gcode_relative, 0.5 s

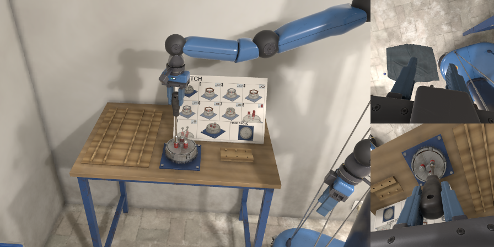R 739 -192 290, 0 0 -100, 95 -32 0, 31. L 286 215 144, 34 0 -94, -45 -88 -17, 50. Base. Camera 748 906 920, -3 -83 -56, -100 4 1

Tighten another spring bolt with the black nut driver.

T1 G91 G1 X3.4 Y-3.1 Z0.8 A-0.1 B0.3 C-52.4 S21.7
